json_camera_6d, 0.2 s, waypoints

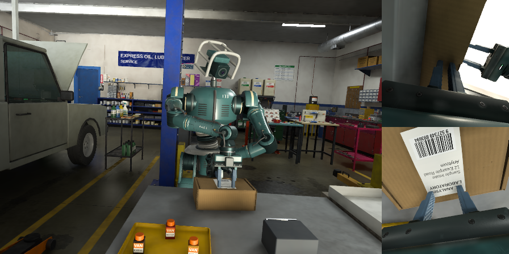R 143 232 1029, -4 100 -1, 100 4 8, 46. L 128 255 1177, 6 36 -93, 7 -93 -36, 12. Base. Camera 1243, 5 -99 -12
{"right": {"position": [0.143, 0.232, 1.029], "rotation": [-0.082, 0.005, 0.997, 0.996, 0.043, 0.081], "gripper": 0.046}, "left": {"position": [0.128, 0.255, 1.177], "rotation": [0.995, 0.047, 0.083, 0.073, -0.932, -0.356], "gripper": 0.012}, "base": [0.000, 0.000, 0.000]}

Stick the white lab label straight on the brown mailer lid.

{"right": {"position": [0.141, 0.234, 1.047], "rotation": [-0.089, 0.001, 0.996, 0.995, 0.042, 0.089], "gripper": 0.046}, "left": {"position": [0.128, 0.257, 1.175], "rotation": [0.995, 0.048, 0.082, 0.075, -0.930, -0.360], "gripper": 0.012}, "base": [0.000, 0.000, 0.000]}
